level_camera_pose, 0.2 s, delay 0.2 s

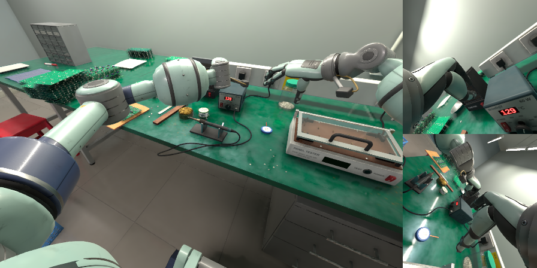R 266 229 515, -6 86 51, -78 -36 52, 96, tips 15 -12 123, 21 104 125, 4 107 125, -13 107 122. L 74 249 685, -5 77 64, -10 63 -77, 9, tips 15 -29 125, 15 -64 126, 7 -43 74, -10 -40 66. Camera 381, 0 63 78, 100 1 0
R566557379494586551422464552096t500500500i500500500m500500500r500500500 L518562421495577564490563423009t500500500i500500500m500500500r500500500

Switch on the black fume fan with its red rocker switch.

R566558379i501501500 L520564426492575565462558428009i499499500m500501499r500500499
